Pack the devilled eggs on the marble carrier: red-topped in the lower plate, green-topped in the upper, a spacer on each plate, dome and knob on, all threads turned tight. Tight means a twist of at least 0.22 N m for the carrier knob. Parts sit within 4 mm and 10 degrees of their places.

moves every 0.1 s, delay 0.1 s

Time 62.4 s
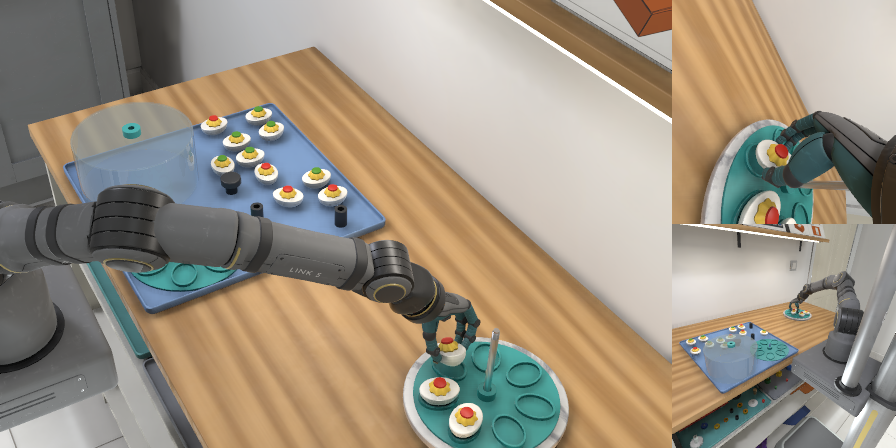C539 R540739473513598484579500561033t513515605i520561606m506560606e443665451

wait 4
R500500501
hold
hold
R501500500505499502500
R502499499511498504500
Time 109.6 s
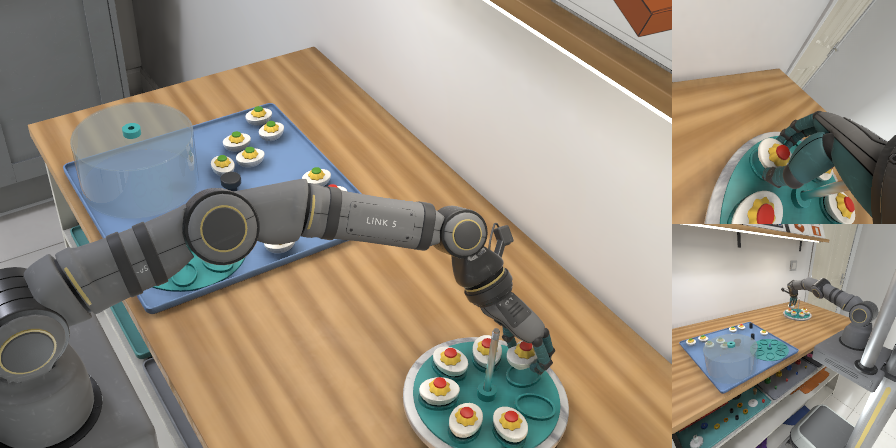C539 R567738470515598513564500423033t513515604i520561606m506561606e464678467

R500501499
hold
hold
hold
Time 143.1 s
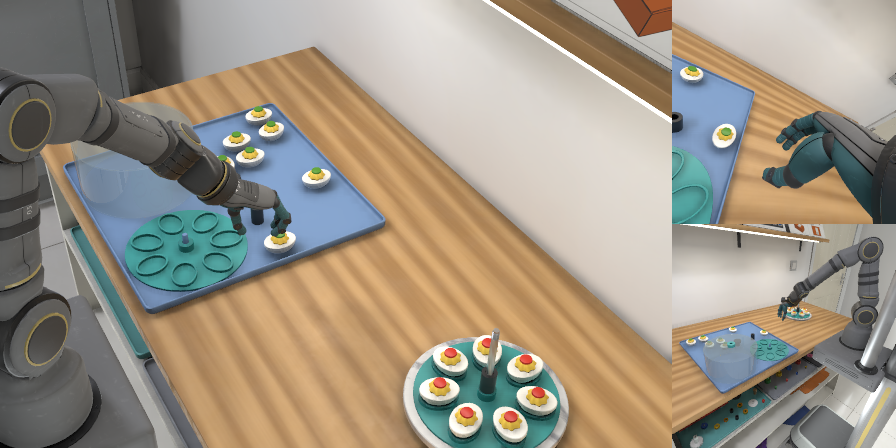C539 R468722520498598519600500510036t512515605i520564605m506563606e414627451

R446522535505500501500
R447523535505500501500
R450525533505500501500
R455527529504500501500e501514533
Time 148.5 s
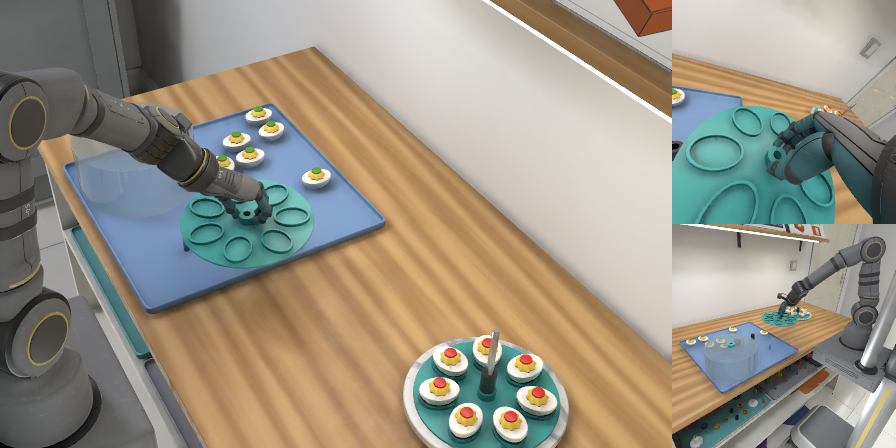C539 R468716520505595529598500482018t512524604i520554605m506553605e412627451

R556484466499511500500
R554485462500511499500
R552485459500511499500
R550486457500510499500
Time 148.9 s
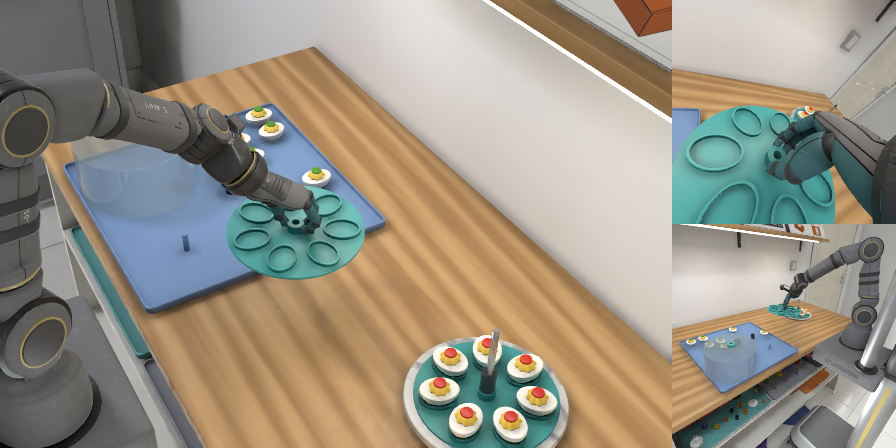C539 R487711508509596528595500469018t512524604i520554605m506553605e414627449

R550487456500510500500
R551489457500510500500
R553490458500510500500
R554491460500509499500
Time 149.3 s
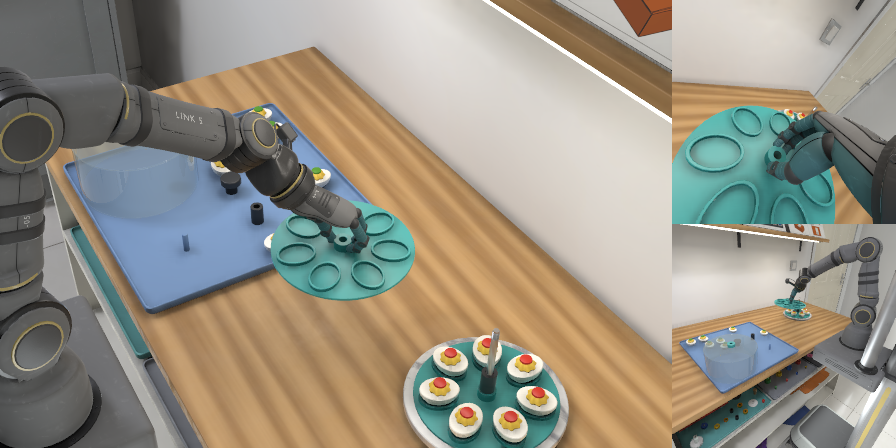C539 R504707494512596527591501458018t512524604i520554605m506553605e417627448

R554491461500509499500
R555492461500508499500
R555494461500508500500
R555496461500506500500t504520494i498489497
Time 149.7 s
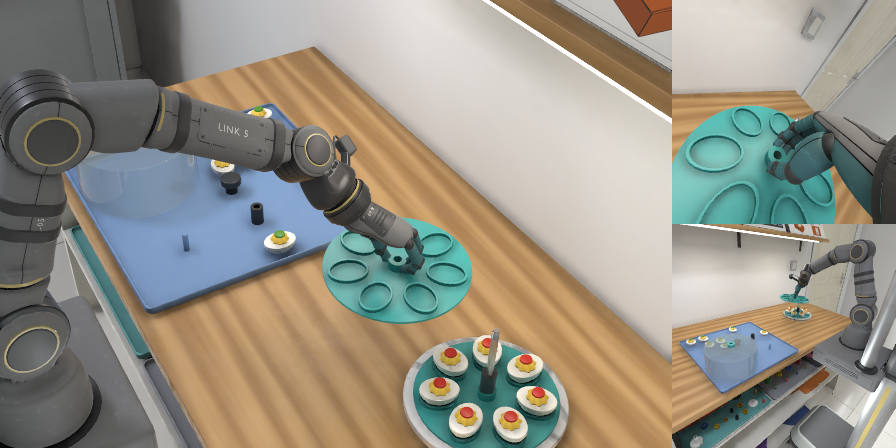C539 R523705481515596525586500449018t512524604i520554605m506553605e425629451

R555498461500504499500
R554500462500502499500
R551504464
R543508470
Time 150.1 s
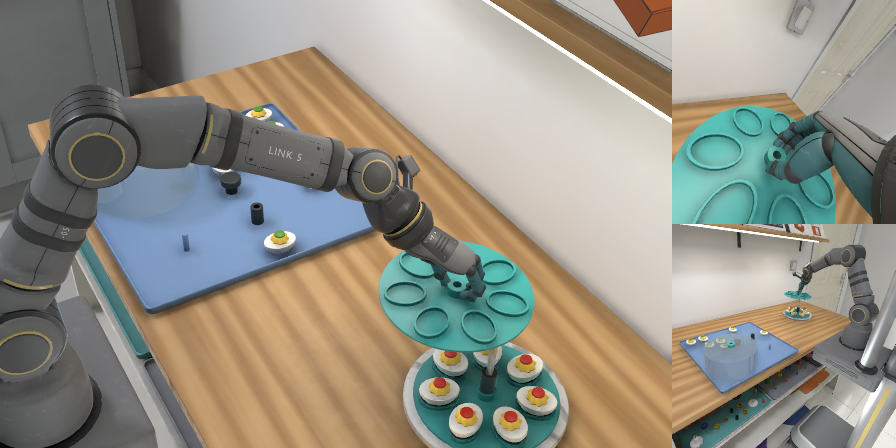C539 R542704468516596525584500445018t513523605i520554606m506553605e437634452

R532513478
R520513486
hold
hold
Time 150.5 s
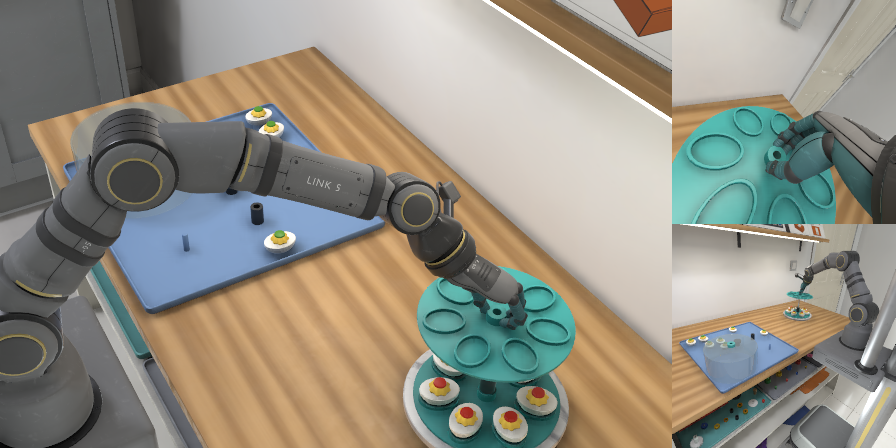C539 R552708461516596525584500445018t513523605i520554606m506553605e447641450

hold
R500500499
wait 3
R499499501
hold
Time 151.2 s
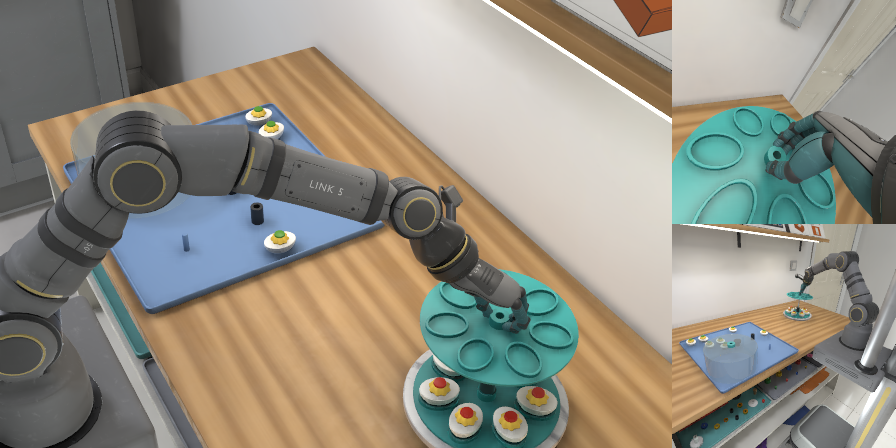C539 R553709460516596525584500445018t513523605i520554606m506553605e448641450

hold
hold
hold
R499501500499501500500
R499502499499503499500
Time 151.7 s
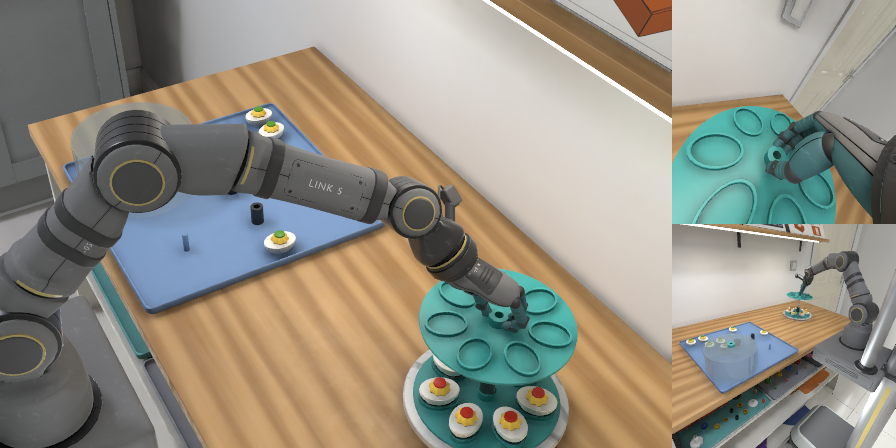C539 R552709461516596525584500445018t513523605i520554606m506553605e447641450

R499504499498503499500
R500505499
R500506500
R500506500
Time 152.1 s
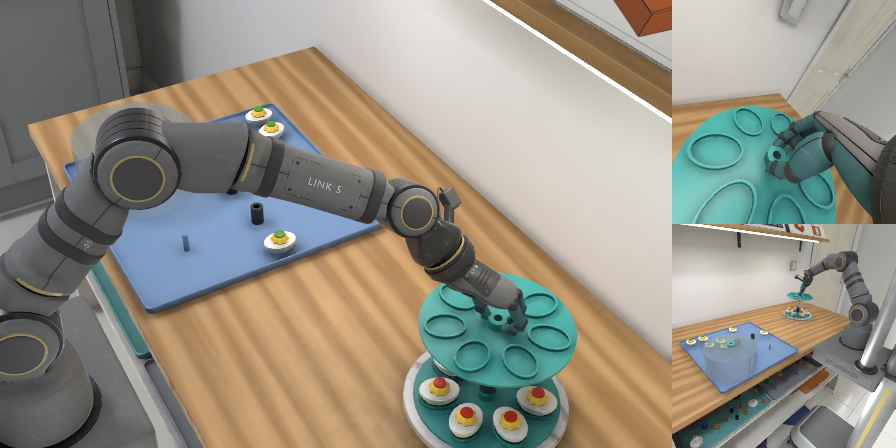C539 R552710460518596522582498443018t513523605i520554606m506553605e447641451

R500506500
R500506499
R500506499t502520493i498489495m499491496
R500506499
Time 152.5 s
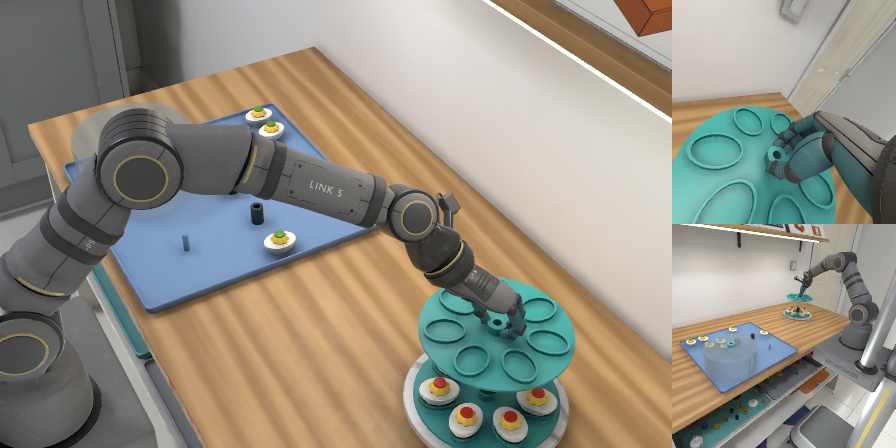C539 R552713460518596522582498443018t513523605i520554606m506553605e448642452

R500505500
hold
hold
hold
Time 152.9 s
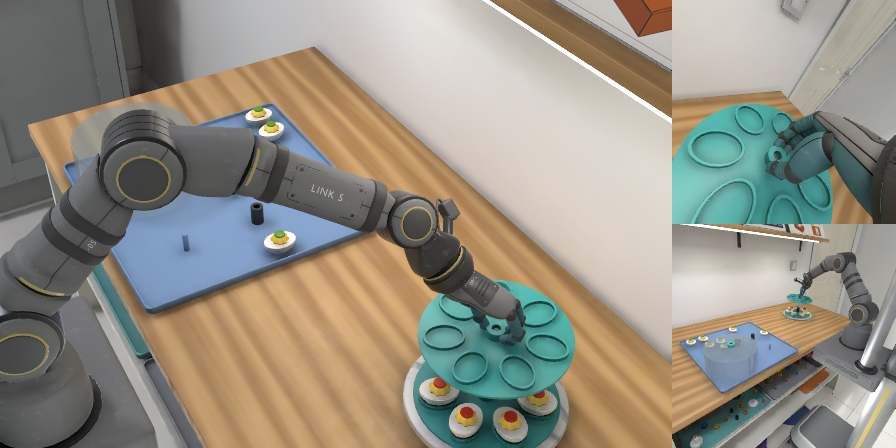C539 R552715460518596522582498443018t512523605i520554605m505553605e448643453

R500506500
R500514500
R500522500
R500527500
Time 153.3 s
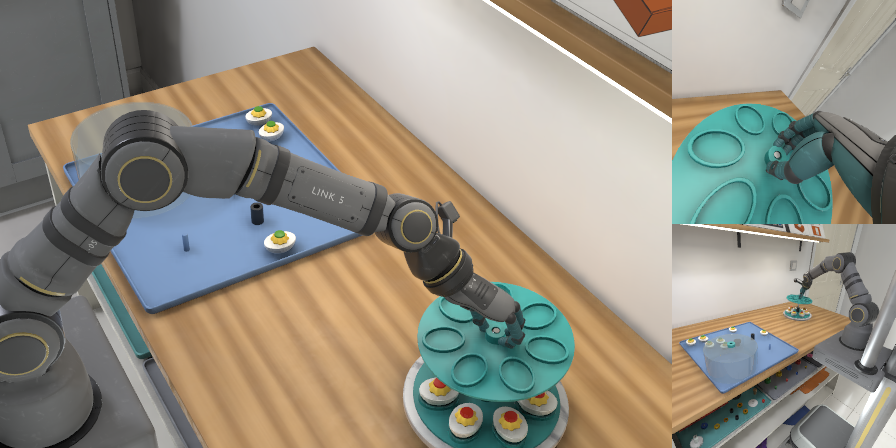C539 R552717460518596522582498443018t512524604i520554605m505553605e449643453

R500529499
R500530499
R500526499
R499520500
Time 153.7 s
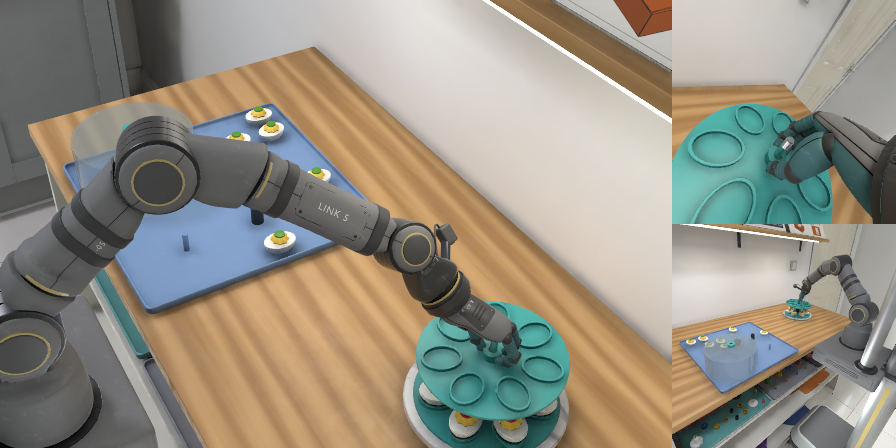C539 R552726460518596522582498443018t512524604i520554605m505553605e452647455

R499512500
hold
hold
hold
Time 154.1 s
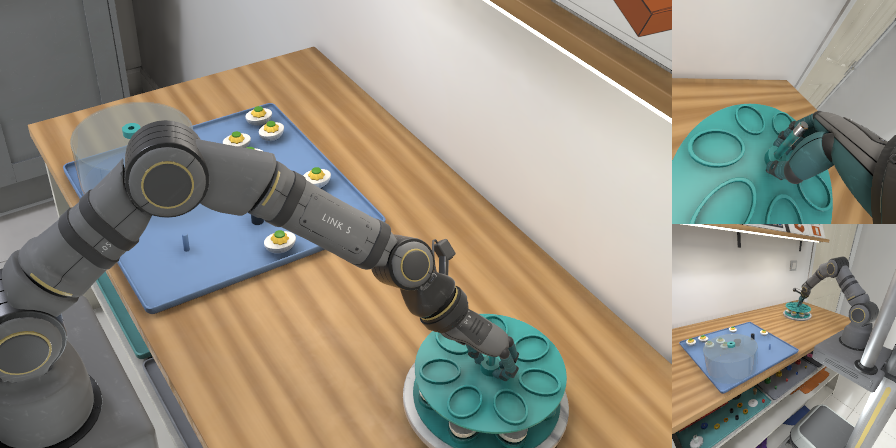C539 R552732460518596522582498443018t512524604i520554605m505553605e453649457

hold
R500500499t501510497i499494498m500495498
Rt500499500i500499500m500499500
Ri500501500m500501500
R500498500t500499500i500502500m500502500
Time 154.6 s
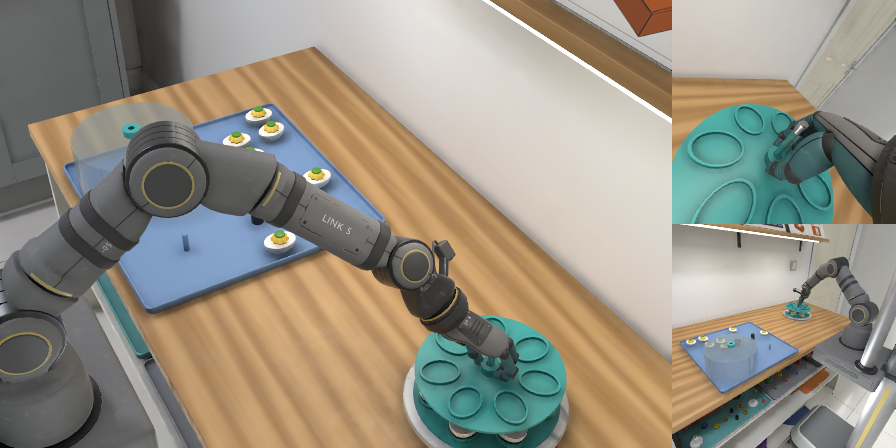C539 R552732460518596522582498443019t512522605i521554605m505554605e453649457

R500493500t500499500i500502500m500503500
R500487501t500498500i500503500m500503500
R503478503t500492500i500508500m500509500
R505472508500499500500t500488500i500513500m500513500
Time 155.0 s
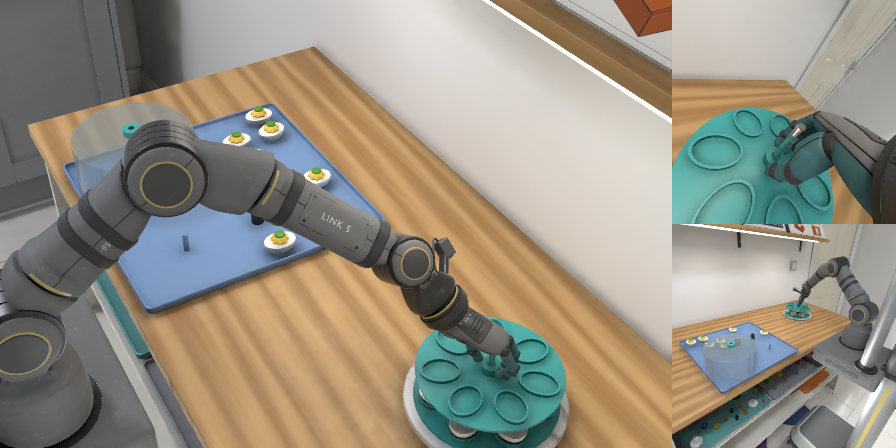C539 R552730460518596522582498443024t512521605i521557605m505557606e453648457

R505470521501494500500t500484500i499517501m500516500
R501471537502489500500i499512500m500512499
R494476551502485499500
R486482559502484499500m500503500
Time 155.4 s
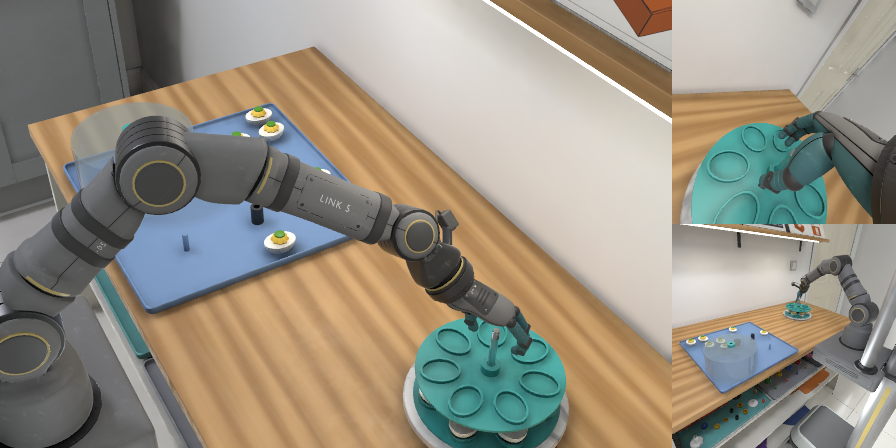C539 R553721467516596524585499447056t512505605i520575606m505573606e451646455

R478489563502484499500
R474494564502484500500e489493507
R472498564502484500500e490495507
R470500563502484500500
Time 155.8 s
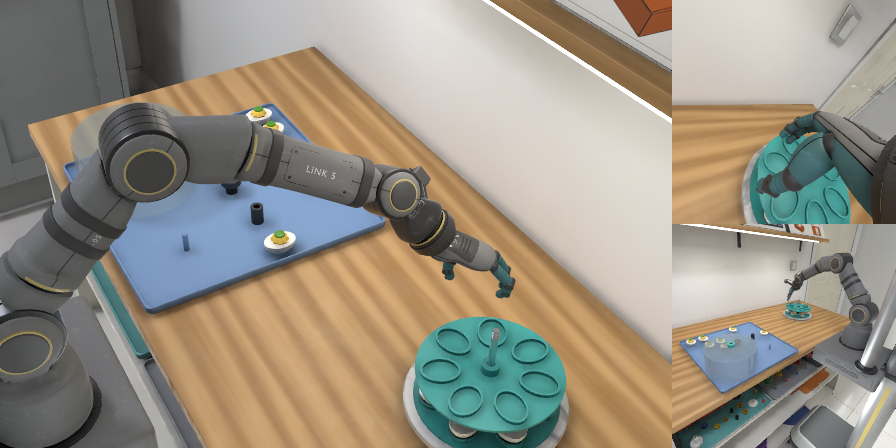C539 R547716487513595529593498464061t512503605i520576605m505576605e447643457

R469502563503485500500
R468504561503485500500
R467505561502485500500
R467507560502485500500
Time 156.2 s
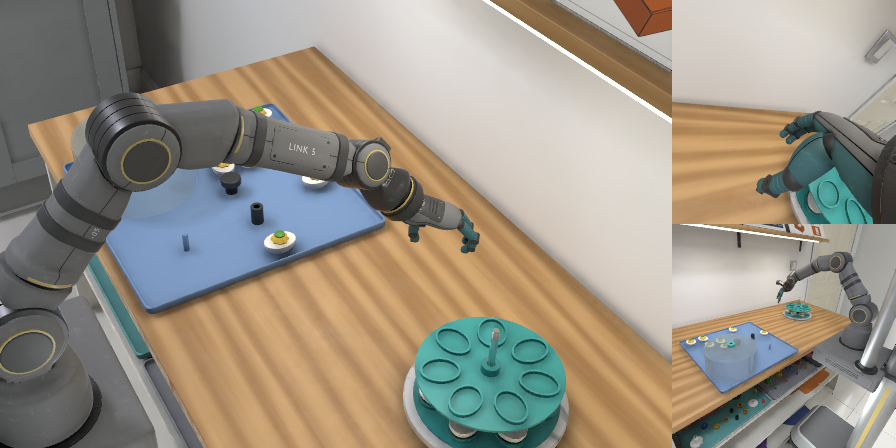C539 R536717509507594533598499481061t512503605i520576605m505576605e444642461

R466508561502486501500
R466509560502486501500
R466510560502486500500
R466510559503485500500
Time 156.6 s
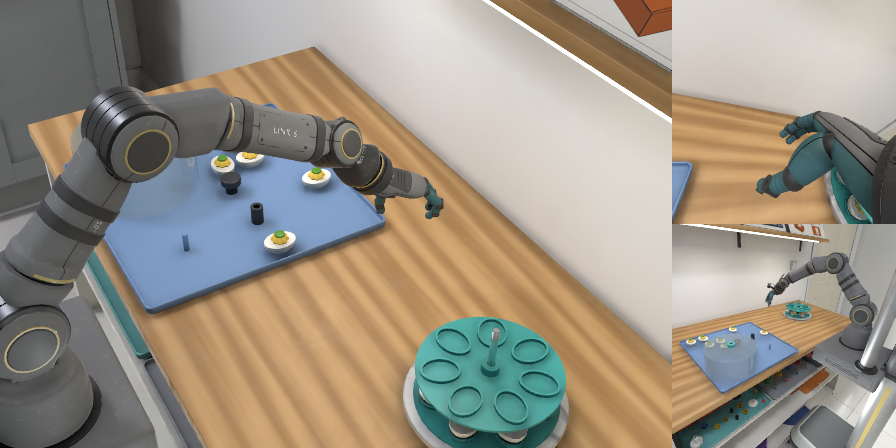C539 R525719530501594535600500498061t512503605i520576605m505576605e442644467

R465512559503485500500
R465513558502485501500
R465514558502485501500
R465515558502485501500
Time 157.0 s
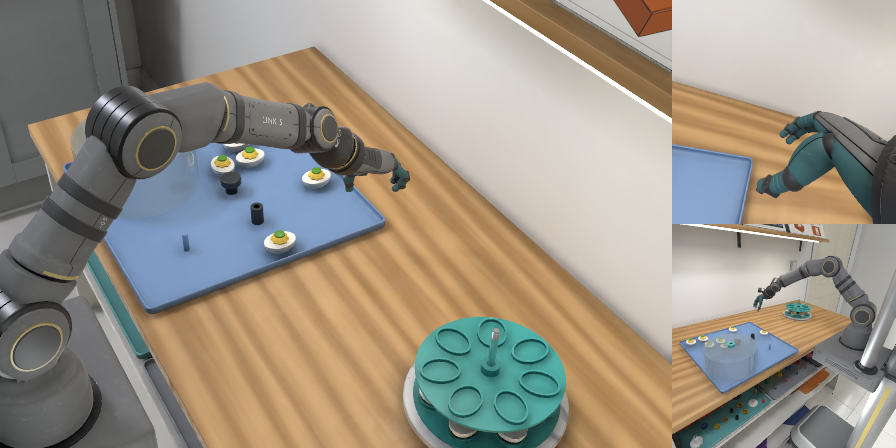C539 R513723550494593537599500516061t512503605i520576605m505576605e442648473

R465517557503485501500
R465520556503485501500
R468522552503485501500
R470524548502485501500
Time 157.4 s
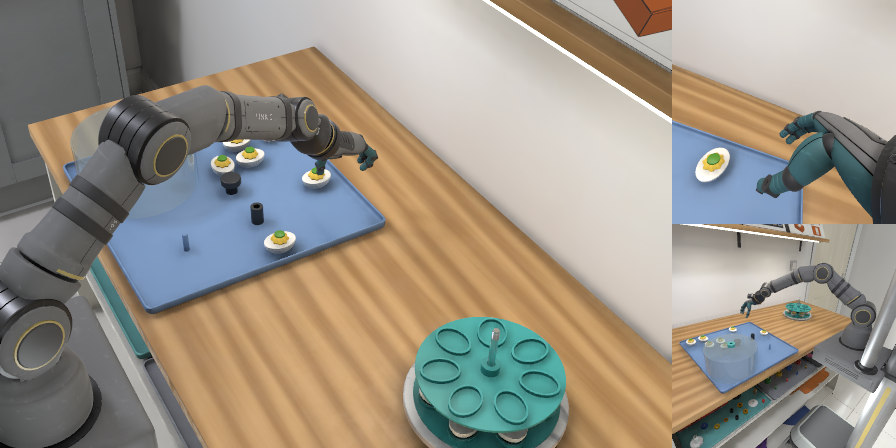C539 R500729570487592537594500533061t512503605i520576605m505576605e443657481

R478524536502487501500
R485523525502490501500
R492516513
R497508505501497500500
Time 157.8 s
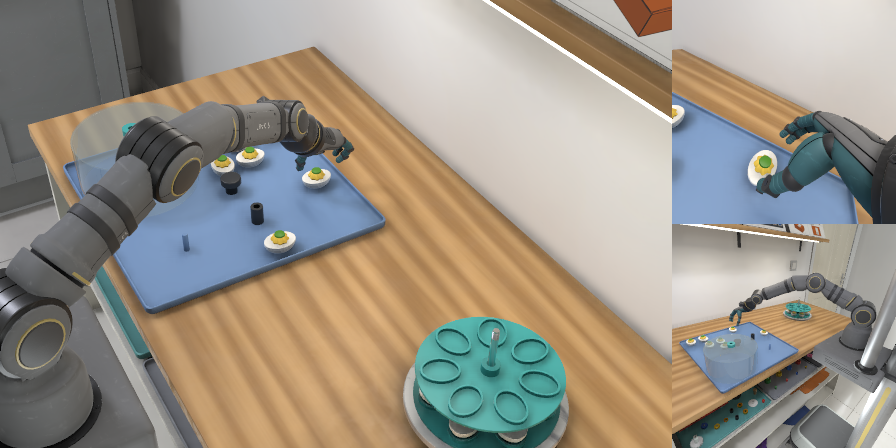C539 R491737584480591536588501547061t512503605i520576605m505576605e445668487

hold
hold
hold
hold
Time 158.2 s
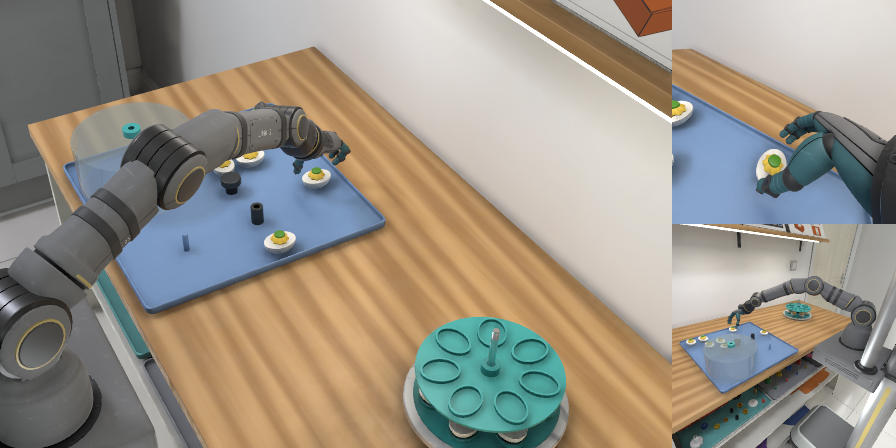C539 R491740585479591536587500550061t512503605i520576605m505576605e445671488

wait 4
R501504499
R501509499
R500514499
R500515499
